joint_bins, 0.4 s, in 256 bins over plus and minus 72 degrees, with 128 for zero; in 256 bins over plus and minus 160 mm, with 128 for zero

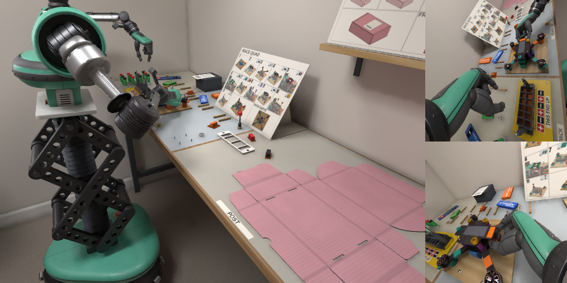R joints 35 49 -70 123 8 -27 110, 392 45 56, -2 84 -54, 100 3 1, 6, tips 15 32 124, 15 62 125, 7 45 62, -10 43 56, -22 41 51. L joints 71 102 -67 118 117 -58 -41, 384 354 185, 0 0 -100, -64 77 -1, 21, tips 15 -22 125, 16 -72 125, 6 -44 75, -10 -40 66, -21 -39 60. Torso joints 293. Base. Camera 2 -1163 494, 40 79 -47, 89 -46 -1

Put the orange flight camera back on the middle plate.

128 128 128 128 128 128 128 29 128 122 129 128 134 129 128 128 128 128 128 128 128 128 128 128 128 128 128 128 128 128 55 128 128 128 128 128 128 128 128 128 128 128 128 128 128 128 128 128 128 128
